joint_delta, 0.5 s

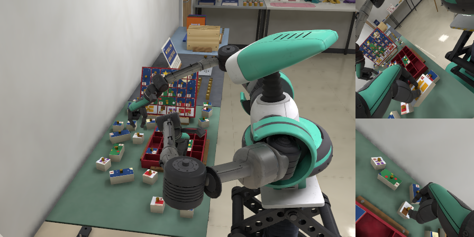R joints 124 63 -123 102 75 -47 42, 589 -285 93, -1 1 -100, 100 9 -1, 9, tips 15 29 125, 15 64 125, 7 43 74, -10 40 66, -22 39 60. L joints 108 44 -96 123 108 -54 -26, 353 -7 122, 1 4 -100, 17 98 5, 1, tips 15 -34 125, 16 -57 126, 6 -44 68, -10 -41 61, -22 -40 55. Torso joints 199. Base. Camera 214 1015 826, 13 -88 -46, -99 -15 0

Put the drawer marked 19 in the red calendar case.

R491499499487489507505501t500500500i500501500m500500500r500500500l500500500 L446294554326618321136499t500493498i501507498m500500500r500500500l500500500 T501 B500500500
